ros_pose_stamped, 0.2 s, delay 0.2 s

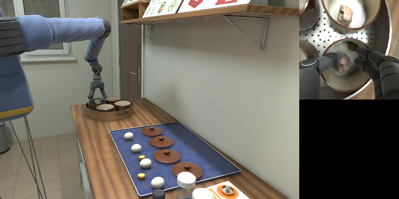R 699 254 77, -16 -23 -96, -99 8 14, 28, tips 0 -26 176, 15 26 178, -15 23 178. Base. Camera -81 -1188 599, 64 71 -29, 74 -67 2
pose: {position: {x: 0.6993, y: 0.2538, z: 0.0767}, orientation: {x: 0.678, y: -0.722, z: 0.030, w: 0.137}}
gripper: {position: 0.0279}
thumb: {thumb_x: 0.0000, thumb_y: -0.0257, thumb_z: 0.1764}
index: {index_x: 0.0152, index_y: 0.0260, index_z: 0.1782}
middle: {middle_x: -0.0152, middle_y: 0.0234, middle_z: 0.1779}
base: {forward: 0.0000, left: 0.0000, turn_left: 0.000}

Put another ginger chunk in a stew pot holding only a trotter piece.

pose: {position: {x: 0.6979, y: 0.2469, z: 0.1129}, orientation: {x: 0.678, y: -0.722, z: 0.030, w: 0.137}}
gripper: {position: 0.0307}
thumb: {thumb_x: 0.0000, thumb_y: -0.0267, thumb_z: 0.1762}
index: {index_x: 0.0152, index_y: 0.0264, index_z: 0.1782}
middle: {middle_x: -0.0152, middle_y: 0.0264, middle_z: 0.1779}
